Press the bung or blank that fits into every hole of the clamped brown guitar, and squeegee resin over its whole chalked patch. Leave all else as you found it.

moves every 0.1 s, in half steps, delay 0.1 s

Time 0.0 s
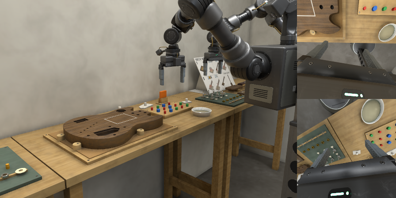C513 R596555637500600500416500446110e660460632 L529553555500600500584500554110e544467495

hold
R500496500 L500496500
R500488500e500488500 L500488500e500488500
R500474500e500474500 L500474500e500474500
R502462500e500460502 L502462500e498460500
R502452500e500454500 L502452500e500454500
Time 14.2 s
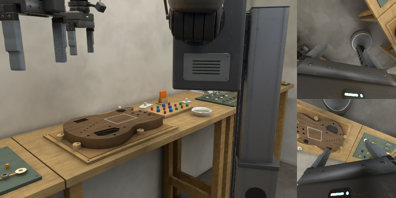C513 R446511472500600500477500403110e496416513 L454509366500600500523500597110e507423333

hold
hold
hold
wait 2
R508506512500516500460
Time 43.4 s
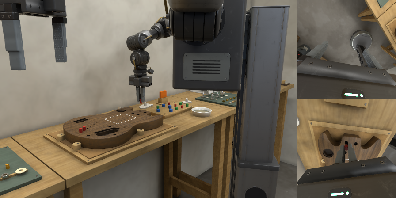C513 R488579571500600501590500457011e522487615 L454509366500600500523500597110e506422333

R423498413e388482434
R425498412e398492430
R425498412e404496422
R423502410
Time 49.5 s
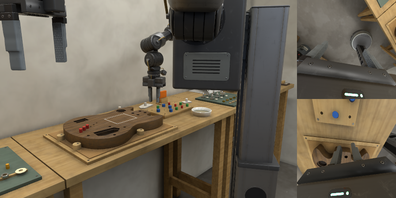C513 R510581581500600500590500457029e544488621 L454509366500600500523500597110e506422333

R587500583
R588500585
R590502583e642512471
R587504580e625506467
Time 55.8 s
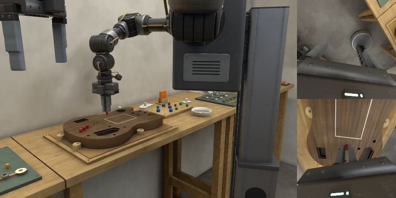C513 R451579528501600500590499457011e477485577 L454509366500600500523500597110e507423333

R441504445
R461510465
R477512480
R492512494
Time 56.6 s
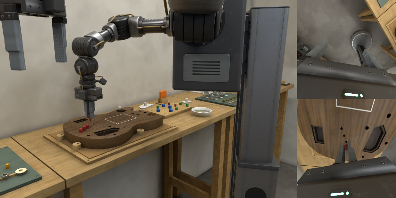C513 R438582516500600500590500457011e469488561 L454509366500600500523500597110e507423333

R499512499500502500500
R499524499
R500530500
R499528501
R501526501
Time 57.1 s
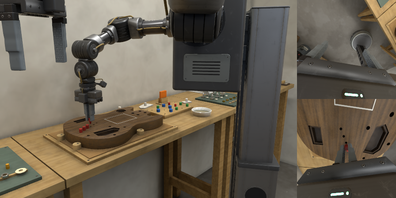C513 R438585516500600500590500457011e469490561 L454509366500600500523500597110e507423333

R500524500
R500522500
R501528501
R501534501
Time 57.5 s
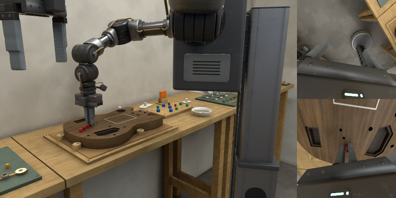C513 R438588516500600500590500457011e469493560 L455509366500600500523500597110e507423333

R500534500
R500536500
hold
R501532501
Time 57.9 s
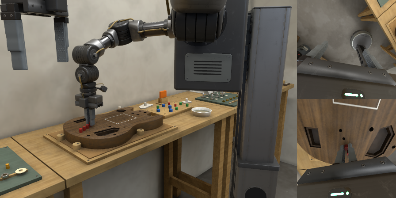C513 R438590516499600500590501456011e469494560 L455509366500600500523500597110e507423333

hold
hold
R501530501
R501534501
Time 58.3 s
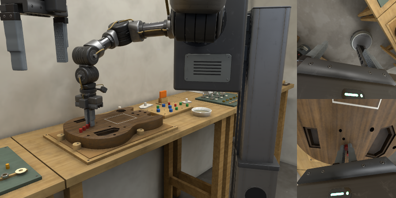C513 R438590516499600500590501457011e469494560 L455509366500600500523500597110e507423333

hold
hold
hold
R500514500e500498497
R501500499
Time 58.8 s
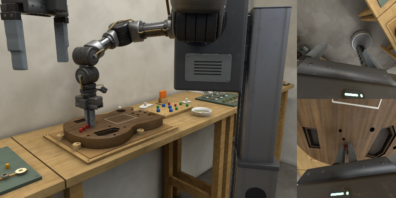C513 R438591516499600500590501456011e469495560 L455509366500600500523500597110e507423333

R501496499
R501496499500500500510
hold
hold
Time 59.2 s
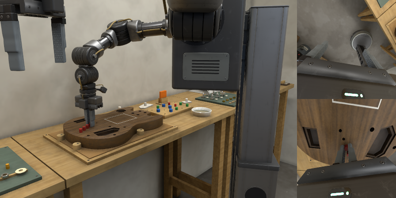C513 R438591516500600500590500457011e469493560 L454509366500600500523500597110e506423333

hold
R499496501
R499480501
R504464504
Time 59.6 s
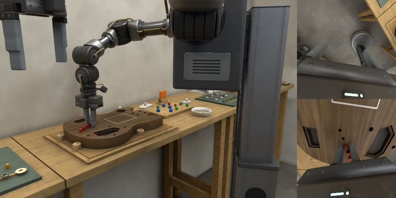C513 R438590515500600500590500457021e469493560 L454509366500600500523500597110e506422333

R525458526500502500500
R549466550500502500508
R570478577
R579490590
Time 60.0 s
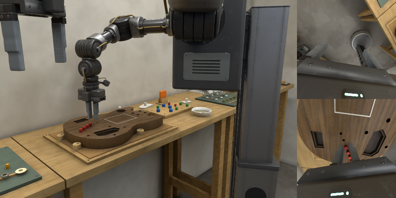C513 R442583520499600500590501456025e471488567 L454509365500600500523500597110e506422333

R585496596e563488602
R585500593
R585500590
R586500592
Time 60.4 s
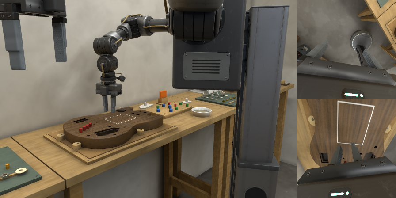C513 R458581538499600500590501456029e483486586 L454509366500600500523500597110e506422333

R586500592
R585502593
R585502593e610494573
R585500593
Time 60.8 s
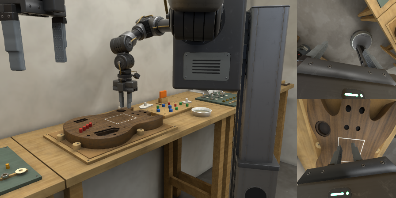C513 R475581556499600500590501456029e502487603 L454509366500600500523500597110e506422333

R586500592
R588500593
R586500595
R585500593500498500500
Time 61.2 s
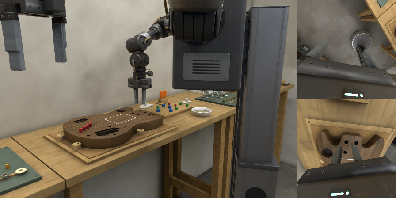C513 R491581574499600500590501456029e527486616 L454509366500600500523500597110e506423333

R585500593
R585500593
R584500592
R585500593
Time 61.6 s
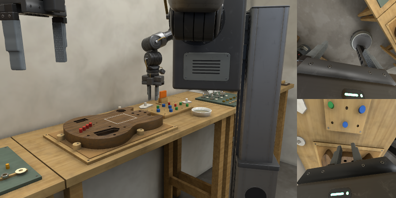C513 R508581592499600499590501457029e556488621 L454509366500600500523500597110e506423333

R584502592
R586504592e609516476
R586510592e595514475
R581516589
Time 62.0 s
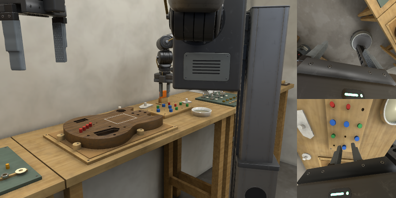C513 R525582611499600500590500457029e581490619 L454509366500600500523500597110e506423333

R569528575501500499500
R554538559
R530542534
R513538518
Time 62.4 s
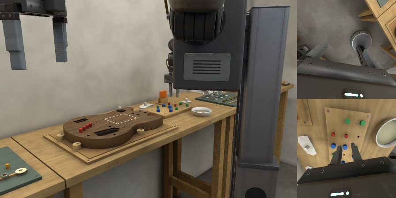C513 R539587626500600499590500456029e592491615 L455509366500600500523500597110e506423333

R502524506
hold
hold
hold
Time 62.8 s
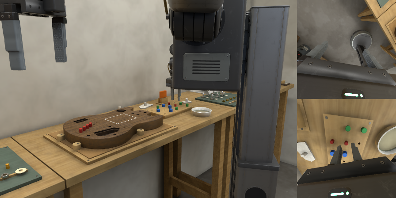C513 R541592628500600500590500457029e591491615 L454509366500600500523500597110e506423333

hold
R497512500
R497526500
R497536500500498500500
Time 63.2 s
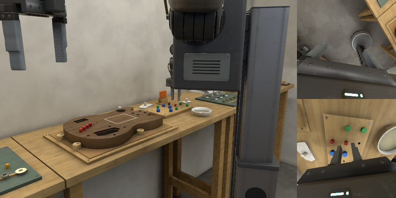C513 R541593628500600500590500457029e591491615 L454509366500600500523500597110e506423333

R500536500
R500530500
R500520500
R499510499
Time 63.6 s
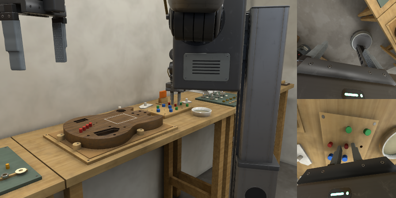C513 R540599628500600500590500457029e587491617 L454509366500600500523500597110e506423333

R501504499
hold
R500500500500500500471
hold
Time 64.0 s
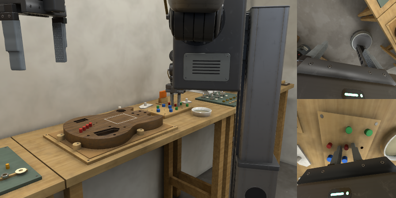C513 R540601628500600500590500457029e586491617 L454509366500600500523500597110e506423333

hold
hold
hold
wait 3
R500482500
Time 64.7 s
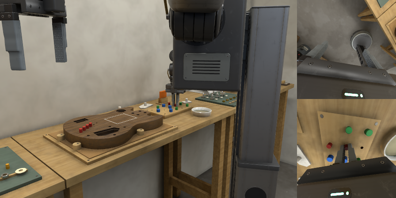C513 R540601628500600500590500457011e586491617 L454509366500600500523500597110e506423333

R500464500
R497440497
R492428491
R472422471
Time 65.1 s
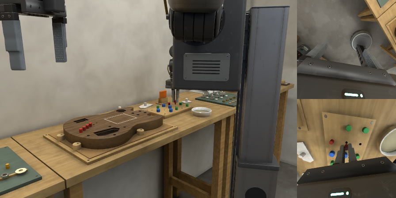C513 R540593628500600500590500457011e589491616 L454509366500600500523500597110e506423333

R451428447
R431446428
R423468419
R419486414
